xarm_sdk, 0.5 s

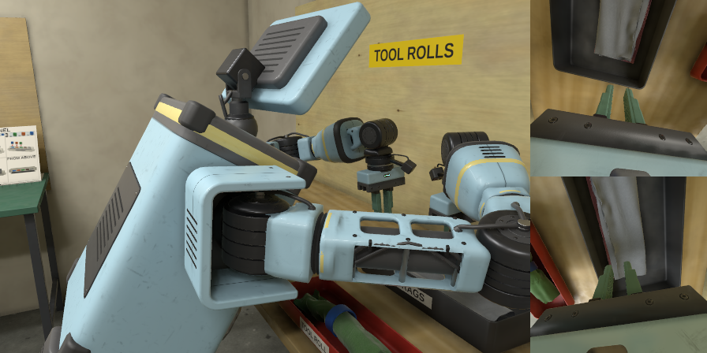R 531 -174 143, 7 8 -99, 100 4 8, 20. L 524 57 143, 7 -7 -100, -100 -3 -7, 20. Base. Camera -118 -791 501, 35 91 -24, 93 -36 -2
right.set_servo_cartesian([530.9, -174.4, 143.3, 175.5, -4.5, 92.7])
right.set_gripper_position(155)
left.set_servo_cartesian([524.1, 56.8, 142.6, -176.2, -3.9, -88.7])
left.set_gripper_position(154)
base.move(0.0, 0.0, 0.0)

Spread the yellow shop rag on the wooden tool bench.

right.set_servo_cartesian([531.2, -173.3, 143.1, 175.5, -4.4, 92.7])
left.set_servo_cartesian([524.6, 57.7, 142.3, -176.2, -3.9, -88.7])
base.move(-0.8, 50.6, 0.2)
